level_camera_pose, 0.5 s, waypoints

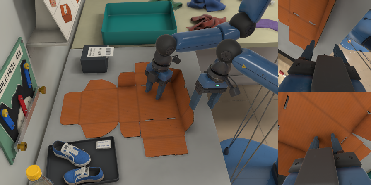R 33 804 932, -20 98 -2, -75 -14 65, 43. L 197 738 785, -27 96 -3, 91 26 32, 66. Base. Camera 826, -2 65 76, 100 3 0
R508701483480598498425486565043 L549685446473596497591526532066 B500500500

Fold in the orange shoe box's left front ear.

R509706484480598498425486565043 L555697444469595497595531508066
